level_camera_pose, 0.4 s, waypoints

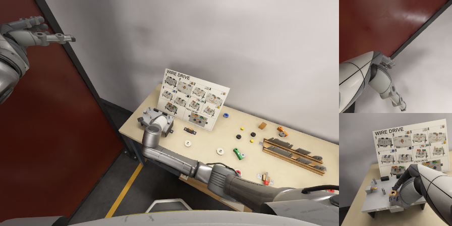R -92 672 476, -44 74 51, 76 0 65, 7, tips 16 33 134, 17 64 136, 7 48 68, -11 46 60. L -314 147 406, 51 10 85, 85 7 -52, 104, tips 9 10 133, 25 -112 135, 6 -113 135, -11 -113 131. Base. Camera 781, 0 78 62, 100 0 0
R477668369456574551576500565007t500500500i500500500m500500500r500500500 L421537351551510585585507448104t500500500i500500500m500500500r500500500 B500500500

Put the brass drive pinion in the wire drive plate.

R477663369456574551576500565010t500497500i500503500
